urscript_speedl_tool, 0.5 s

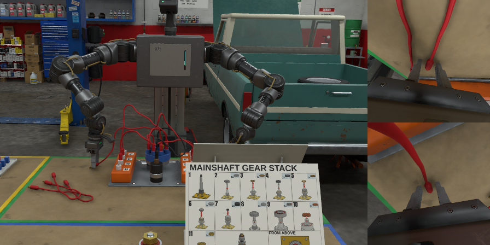R -409 670 1689, -5 100 0, -9 -1 -100, 34. L 200 680 1715, -46 86 20, -40 0 -92, 34. Base. Camera 697, 1 26 96, 100 -2 0

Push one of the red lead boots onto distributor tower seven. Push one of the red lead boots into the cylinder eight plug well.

speedl(in_tool([0.000, 0.000, 0.000, 0.00, 0.00, 0.00]), a=5) # right
rq_move(254) # right
speedl(in_tool([0.000, 0.000, 0.001, 0.00, 0.00, 0.00]), a=5) # left
rq_move(255) # left
set_base([0.000, 0.000, 0.000])
